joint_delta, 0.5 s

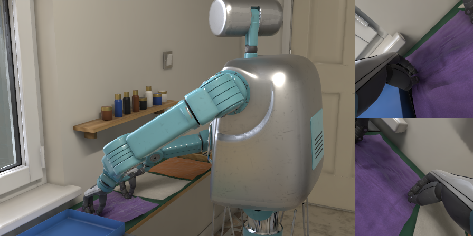R joints 42 8 -55 66 4 -59 53, 561 -65 16, 1 0 -100, 100 0 1, 0, tips 14 44 124, 21 54 126, 4 53 126. L joints 61 24 -92 72 23 -49 76, 564 134 16, 0 0 -100, -100 0 0, 0, tips 17 -48 121, 21 -62 125, 4 -58 123. Torso joints 339. Base. Camera -358 1262 678, 46 -86 -21, -89 -47 -1

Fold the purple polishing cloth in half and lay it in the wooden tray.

R499499499497501502501500t504526488i498482492m501490495 L499499499497502501499501t502484492i499516494m500503499 B500500500
